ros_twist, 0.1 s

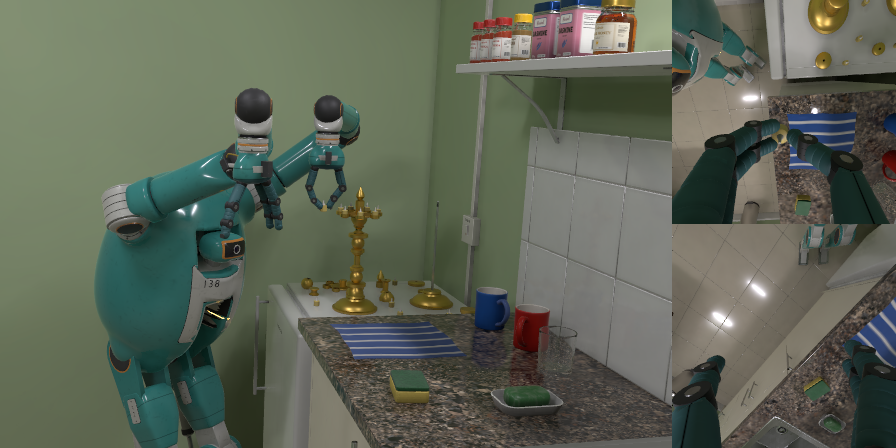R 510 -321 368, 0 0 -100, 0 100 0, 126, tips 0 -75 146, 12 74 147, -12 74 147. L 380 120 360, 0 1 -100, 75 66 1, 8, tips 0 11 146, 12 -13 146, -12 -14 146. Base. Camera 1486 -1476 633, -55 82 -17, 83 56 4

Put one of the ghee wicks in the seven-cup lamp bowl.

right_twist: {linear: {x: 0.000, y: 0.000, z: 0.000}, angular: {x: 0.00, y: 0.00, z: 0.00}}
right_gripper: {position: 0.126}
right_thumb: {thumb_x: 0.000, thumb_y: 0.000, thumb_z: 0.000}
right_index: {index_x: 0.000, index_y: 0.000, index_z: 0.000}
right_middle: {middle_x: 0.000, middle_y: 0.000, middle_z: 0.000}
left_twist: {linear: {x: 0.034, y: 0.215, z: -0.045}, angular: {x: 0.01, y: 0.00, z: 0.07}}
left_gripper: {position: 0.000}
left_thumb: {thumb_x: 0.000, thumb_y: 0.000, thumb_z: 0.000}
left_index: {index_x: 0.000, index_y: 0.000, index_z: 0.000}
left_middle: {middle_x: 0.000, middle_y: 0.000, middle_z: 0.000}
cmd_vel: {linear: {x: 0.000, y: 0.000}, angular: {z: 0.00}}
